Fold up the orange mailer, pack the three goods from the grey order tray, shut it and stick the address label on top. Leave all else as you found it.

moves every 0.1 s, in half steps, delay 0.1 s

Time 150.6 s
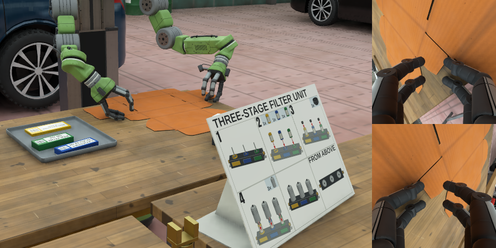C519 R452642687570571509571430510030t518477647i518523647m482523647r482477647e386598756 L530642744470571437531570564029t518523647i518477647m482477647r482523647e486599830

R495500528500484502500 L490498522502516499500
R496498516500490500500t500498500 L494498515502510499500
R495494497 L507496506
R494492482502498500500 L518492500
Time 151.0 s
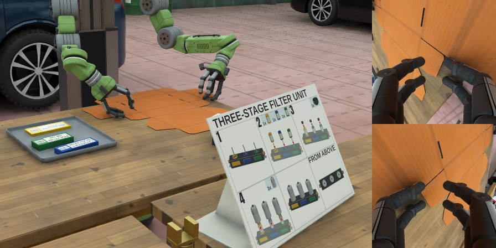C519 R451642693567573516570431518029t518478646i518523647m482523647r482477647e386598757 L528642749464573442539569561029t518523647i518477647m482477647r482523647e487599830

R498494483 L517492498
hold
R498498501 L500498502
Rt500501500 L497498503500500500500
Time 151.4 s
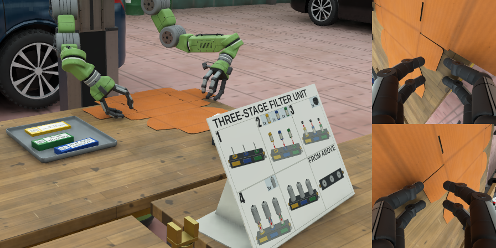C519 R451641690566573518570431518031t518476646i518523647m482523647r482477647e387596753 L531641749463573442539569561029t518523647i518477647m482477647r482523647e490597829

hold
hold
R487476511499502496500 L494476517496498501500
R471458526500504492500 L485458536493496504500
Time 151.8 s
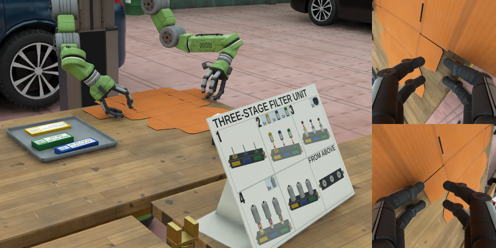C519 R450641690567573518570431518030t518477646i518523647m482523647r482477647e387596754 L531641749463573442539569561029t518523647i518477647m482477647r482523647e490597829

R452468552501506486500 L468468562486494507500
R437490571503508480500 L452488581481492510500
R431502582504510476500 L444502594479490511500
R430506584504510476500 L442506593479492511500
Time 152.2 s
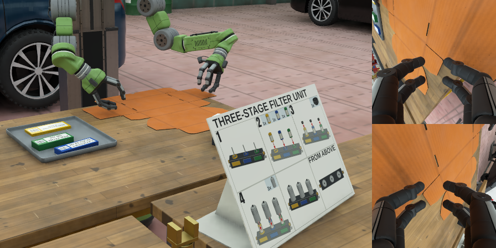C519 R441636700574566514564425515030t518477646i518523647m482523647r482477647e380602766 L525635760463566434534575556029t518523647i518477647m482477647r482523647e480603838

R433508582504508476500 L443510591479492511500
R433510582504508476500 L445510590479490511500
R433510582504508476500 L445508592479490511500
R433510582504508476500 L443508591479492511500
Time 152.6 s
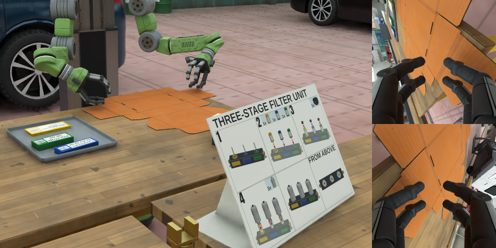C519 R427636717585552509552415509030t518477646i518523647m482523647r482477647e375607788 L513636780465552422524585546029t518523647i518477647m482477647r482523647e461607850

R437514583504508476500 L442514587479492511500
R443522581504508474500 L442524579479492511500
R461544575505510472500 L440544562476490513500
R478558567504510474500 L444560544476490513500
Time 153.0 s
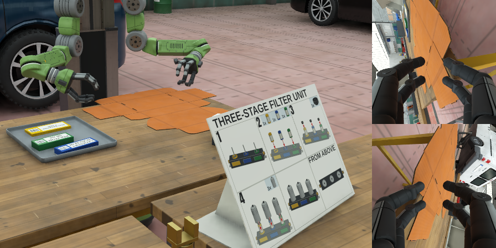C519 R413639734593536504536407504030t518477646i518523647m482523647r482477647e378607804 L501639798468536413515593533029t518523647i518477647m482477647r482523647e445607852

R492542543504506483500 L464542522486494509500
L486516507
R501504502500500500500
R500500500
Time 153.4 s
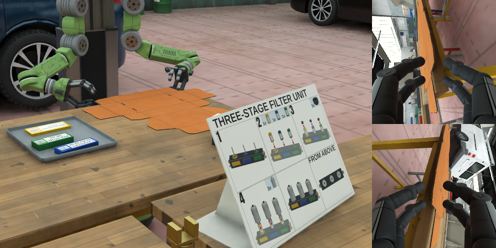C519 R410647743597524500524403500030t518477646i518523647m482523647r482477647e382606808 L494647803471524408508597523029t518523647i518477647m482477647r482523647e440607849

hold
hold
hold
R498502500 L500500500
L500502500
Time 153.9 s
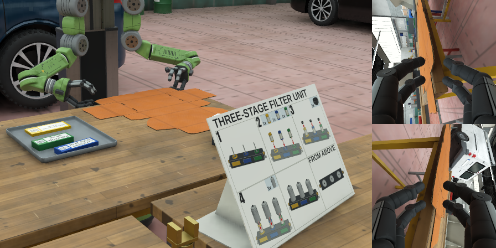C519 R410647743597524500524403500030t518477646i518523647m482523647r482477647e382606808 L494647803470525408508597523029t518523647i518477647m482477647r482523647e440607849

hold
hold
hold
R520504476501496496500 L481502467496496501500
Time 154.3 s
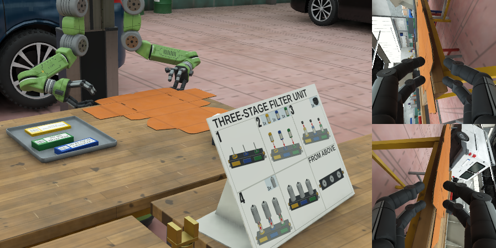C519 R410647742597524500524403500030t518477646i518523647m482523647r482477647e382606808 L494647803470525408508597523029t518523647i518477647m482477647r482523647e440607849

R541508458500492492500 L464506436491492502500
R547508468 L466508438
R542504488500498498500 L480506454498496500500
R531502501 L491504471
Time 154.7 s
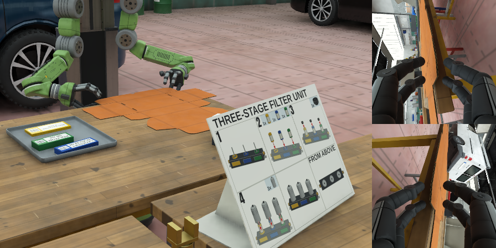C519 R418648737598521504521402501030t518477646i518523647m482523647r482477647e378607803 L488648792473521406506598520029t518523647i518477647m482477647r482523647e435606852

R517502504 L496502485
R509500504
hold
hold
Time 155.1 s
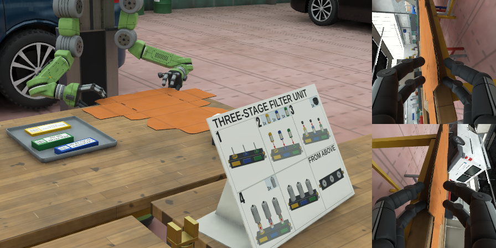C519 R422649737598521504521402501030t518477646i518523647m482523647r482477647e377607804 L488649789474521406506598520029t518523647i518477647m482477647r482523647e433606854

Rt500502500i500497500m500497500r500503500 Lt500497500i500503500m500503500r500497500
R500500500t500504500i500495500m500495500r500505500 Lt500495500i500506500m500506500r500495500
R500500500t500504500i500495500m500495500r500505500 Lt500495500r500495500
Rt500504500i500495500m500495500r500505500 Lt500495500i500506500m500506500r500494500
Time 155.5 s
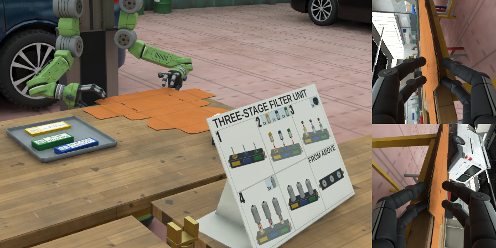C519 R422649737598521504521402501024t518480646i518520647m482520647r482480647e378607804 L487649789474521406506598520023t518519647i518481647m482481647r482520647e433606854

Rt500504500i500495500m500495500r500505500 Lt500495500i500506500m500506500r500494500
Rt500504500i500495500m500495500r500505500 Lt500495500i500506500m500506500r500494500
Rt500504500i500495500m500495500r500505500 Lt500495500i500506500m500506500r500494500
Rt500504500i500495500m500495500r500505500 Lt500495500i500506500m500506500r500494500
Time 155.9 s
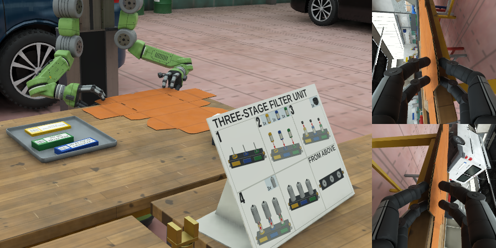C519 R422649737598521504521402501014t518485646i518514647m482514647r482485647e378607804 L487649789474521406506598520010t518513647i518487647m482487647r482514647e433606854

Rt500504500i500495500m500495500r500505500 Lt500495500i500506500m500506500r500494500
Rt500504501i500495500m500495500r500505500 Lt500495500i500506500m500506500r500494500
Rt500504501i500494500m500494500r500506500 Lt500497500r500494500
Rt500505500i500494500m500494500r500506500 Lt500494497i500509495m500509495r500491495
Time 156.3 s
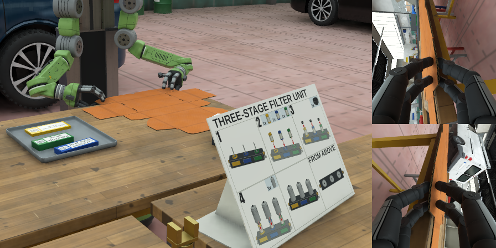C519 R422649737598521504521402501004t518490647i518509647m482509647r482491647e378607804 L487649789474521406506598520001t518509647i518492648m482492648r482509648e433606854

Rt500506500i500498500m500499500r500501500 Lt500489494i500518490m500518490r500483490
Rt500506497i500491495m500491495r500510495 Lt500484491i500524486m500524486r500477486
Rt500512494i500482490m500482490r500518490 Lt500485492i500522487m500523487
Rt500516491i500475486m500475486r500524486 Li500522488m500522488r500478488
Ri500477487
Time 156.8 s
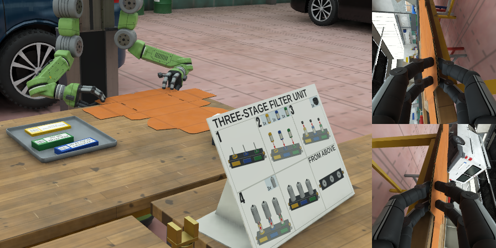C519 R422649737598521504521402501000t518493647i518507647m482507647r482493647e377607804 L487649789474521406506598520000t518507646i518494646m482494646r482507646e433606854

Rm500477487
Rt500514492
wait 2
R498480500520502509500 L502480500514498518500
R501464496543502519500 L503464497530498536500
R503460495552502523500 L505462495535498543500
R506468493552504525500 L510468494536496546500
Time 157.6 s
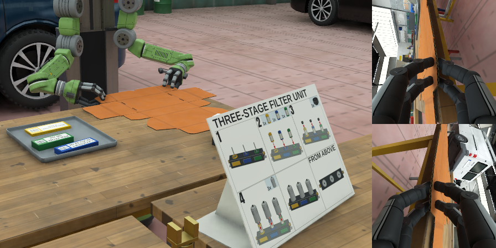C519 R422645737596526506527405486000t518493646i518506646m482507646r482493646e377607805 L488645788471527408493595530000t518507646i518494646m482493646r482507646e433605854

R513472491551506527500 L519472488541496545500
R517476490552506531500t500516492i500480489m500478488r500522488 L527474484543498541500
R522482487553506536500 L529482480546500540500i500519490r500479489
R522488485553508536500e493502453 L532488479550500541500
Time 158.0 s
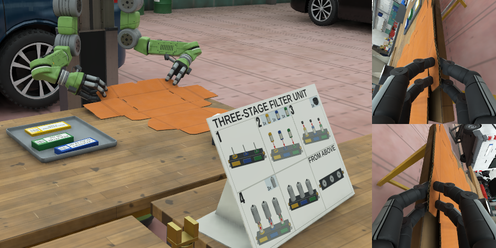C519 R425640735590541516543424452000t518492647i518505646m482507646r482493646e376606802 L490640786462541417465576554000t518509646i518495646m482493646r482507646e440606855

R525492483553508536500e497502444 L532492477552500541500
R523496481553506536500 L533496475550500539500e592500467
R520496478553506536500 L528496476550498539500e588498462
R517496480551506537500 L522494478553496537500
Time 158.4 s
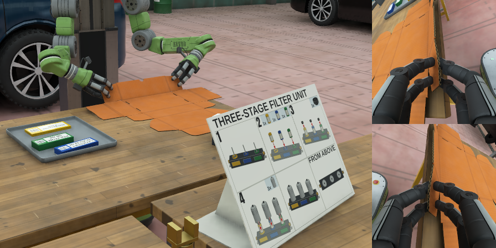C519 R430638732578555530556460427000t518492647i518505646m482507646r482494646e375606790 L497638782447554435448540575000t518509646i518495646m482493646r482507646e458607851

R513494479553506537500 L517494480555492538500
R511496480553510537500 L514496483553490537500
R511500482550512539500 L514500485551488535500
R510502484548512538500 L514502485552486531500
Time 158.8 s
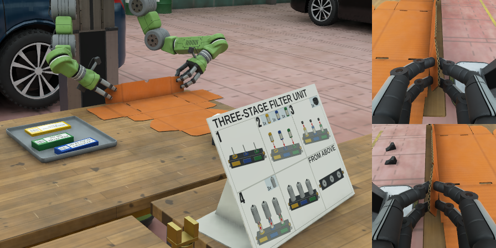C519 R433638728565559548556506418000t518492647i518505646m482507646r482494646e379601774 L500638777434558453439494579000t518509646i518495646m482493646r482507646e473603842

R508502485547518542500 L509502488556482530500
R507504489546524548500 L507502489561478527500
R506506491543526552500 L507504489564476524500
R508508492542524555500 L505506489567476522500
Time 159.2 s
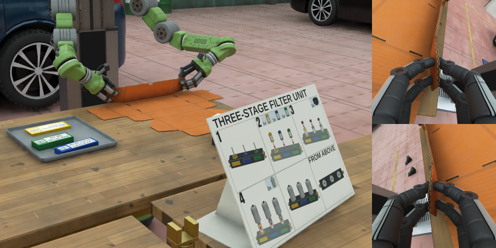C519 R435638725554557561537549421000t518492647i518505646m482507646r482494646e383593761 L502638774425557467437451560000t518509646i518495646m482493647r482506646e484593834

R511504490539522559500 L503504488570476519500
R512504493537520558500 L503504486569480515500
R507500496525514541500m500476487r500520489 L502502490547488509500
Re512444474 L499498498518496502500i500518490m500524487r500481489e520448478
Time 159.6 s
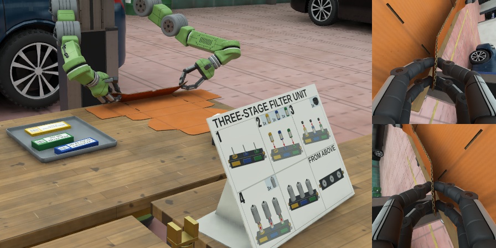C519 R437639723541557571499578438000t518492646i518505646m482507647r482494646e389583750 L503639772420558483440422518000t518508646i518495646m482493647r482506646e492583825

R494498507487496485500 L496498509481504493500
R487496511471486458500i500482490 L494498517450512486500
R484496515462480445500 L491496520437520481500e460528546
R484494515458478443500e484528531 L491494518433524478500e461528540
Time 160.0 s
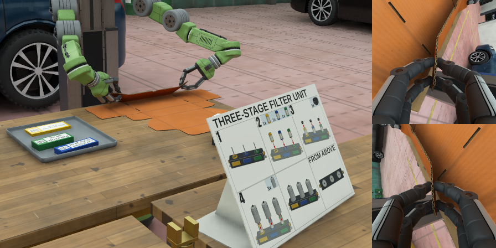C519 R437639724544558569506574433000t518492646i518505646m482508647r482494646e387585753 L503639772421558479438426526000t518508646i518495646m482492647r482506646e491580827

R485496513457476446500e487508519 L492496517436526476500e462534538
R487498513455476450500 L492496517438526475500
R489498512452474453500 L494498515441528471500
R491498510453470456500 L495498511442530469500
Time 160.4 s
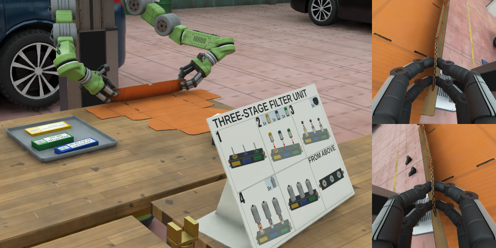C519 R434638726556558559543540419000t518492646i518506646m482508647r482494646e382589764 L502638775427559465436460565000t518508646i518494646m482493647r482506646e482586836

R494498507459468463500 L496496507451532474500
R500498502467470474500 L498496501464530479500
R502498499472470479500 L500498498472530481500
R502496499474470479500i500479489m500476486 L501498496474530481500
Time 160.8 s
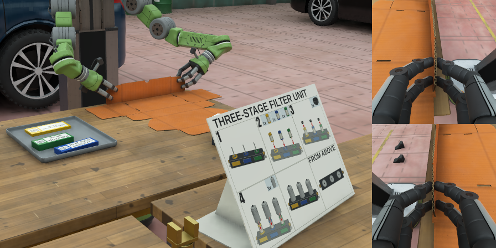C519 R434638727560559554566501425000t518493646i518506646m482507647r482494646e380593769 L501638776430559459449499586000t518507646i518494646m482494647r482507646e478590839

R509496498476464482500e511478480 L500494492476536482500e505504495
R515494496475456484500 L499492485476544482500
R520492495479452487500 L499492477479548485500i500521489m500522487r500479489
R524492495480450489500 L496494474482550488500
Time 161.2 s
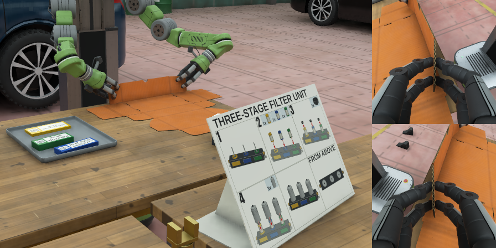C519 R435637727553562558582479447000t518493646i518506646m482506646r482493646e383590765 L501637775429562467475522594000t518507646i518494646m482494646r482507646e480591836

R528492496484450490500 L494492474486550488500
R529494501488452491500 L490492475490548491500
R530494505491450494500i500477487m500477487 L486494474491550494500
R529494509494448499500 L483494475495550495500
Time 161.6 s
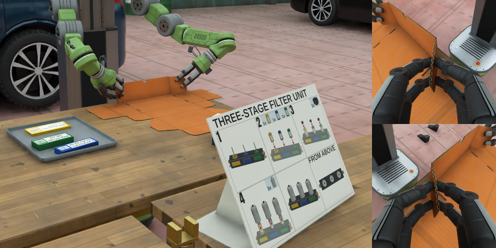C519 R440636725535566566593468483000t518494646i518507647m482506646r482493646e390584756 L501636769426566487512532594000t518506645i518493647m482494646r482507646e487583826

R530496511496448499500 L481496475497552495500i500523487m500523487r500480490
R530496511496448499500 L479496476499552496500
R529498515498448501500 L476498480500552498500
R526498519498450501500 L474498481500550498500
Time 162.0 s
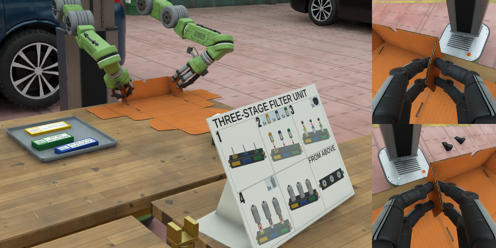C519 R446635727509569572592467521000t518494646i518508647m482507647r482493646e403572747 L498635765429569514548533581000t518506645i518493647m482493647r482507645e492572812

R517498516500466500500t500513494 L480498489500534498500
R508498510500486500500 L488498497500514500500
hold
hold
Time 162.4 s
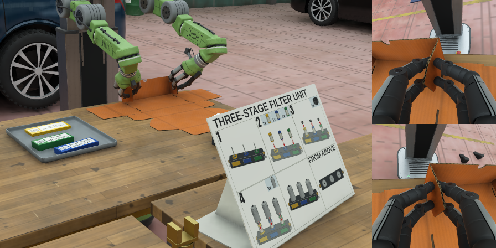C519 R449635729489569571584468544000t518494645i518508647m482508647r482493646e412566744 L495635762436569532568532567000t518506645i518492647m482493647r482507645e492566802

hold
Lt500488494m500525485
R500498502 L498498501
R492498498497514505500 L504498507503486495500
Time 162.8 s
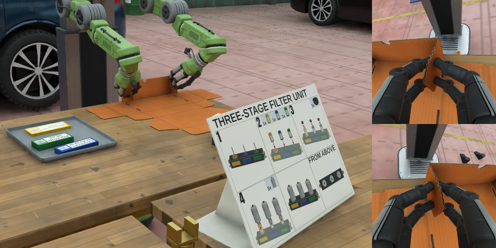C519 R449635729489570571584468544000t518494645i518508647m482508647r482493646e412566744 L495635762436570532568532566000t518506645i518492647m482493647r482507645e491566802

R483498494491526512500 L511498513508474485500
R471498499488532518500t500512494i500474485m500474485r500520491 L510496525512468482500i500525486r500481491
R463498508491534520500 L505498538516466485500
R456500518494534523500 L498500549519466488500
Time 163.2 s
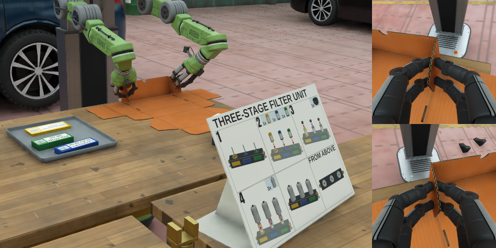C519 R445635728494574567593480530000t518494646i518507647m482507647r482494646e408567747 L497635766438574526558520579000t518506645i518493647m482493647r482506645e490567807

R451502525498532524500 L491502553523466491500
R447502532502532525500 L485502560526468494500
R445504538506530524500i500477486m500477486r500522489 L481504563526470496500i500522487
R446506543505526520500e465510535 L478506565521472497500e476514548
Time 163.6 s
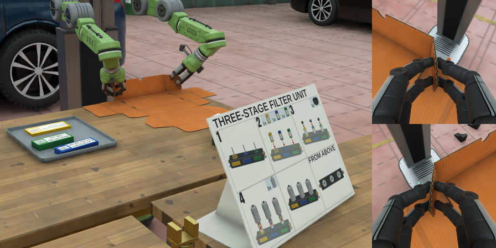C519 R435636733498574567600497506000t518493646i518506646m482505646r482492647e399567754 L495636777436574523537503593000t518507646i518494646m482494646r482508646e486567817

R451506542503524515500 L477506560515476497500
R460508536497518505500t500515492i500479488m500479488r500523488 L480508551503484495500i500521489m500522488r500479489
R471512528489510495500 L485510537492490490500
R479512518480502489500 L490512524483496486500
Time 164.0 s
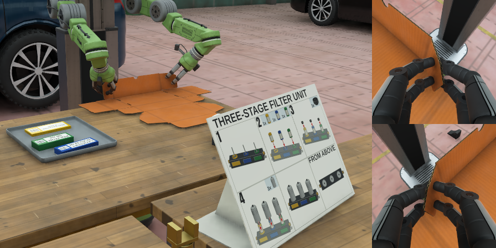C519 R426637742505574567599503489000t518492647i518506645m482505646r482492647e391569764 L490637788435575517521496598000t518508646i518494646m482494646r482508647e478569828

R485512513477498486500 L494510517480500483500
R488510507481498487500 L497508514483502486500
R491506504485498492500 L500506510486502488500
R494504501 L501504504
